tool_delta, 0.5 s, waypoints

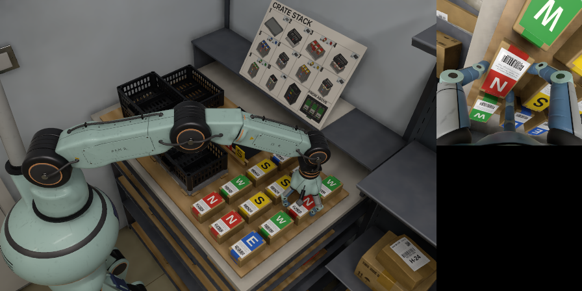R 259 1041 763, 0 100 0, -62 0 78, 69, tips 0 -46 147, 34 22 146, -34 22 146. Base. Camera 1091, 0 71 70, 100 0 0

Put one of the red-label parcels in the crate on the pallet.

R502504469501501500482t500516497i490488497m509488497 B500500500
